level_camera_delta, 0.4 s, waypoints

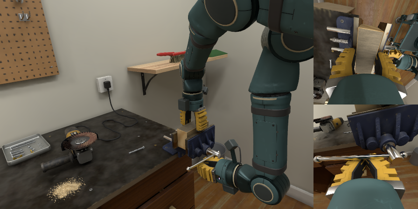R 116 396 521, -64 21 74, 76 1 65, 0. L 104 298 621, 0 100 0, 65 0 -76, 42. Camera 1225, -3 32 95, 100 9 0

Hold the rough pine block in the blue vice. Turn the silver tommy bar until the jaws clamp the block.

R520436520500500500500 L500501500500500500491
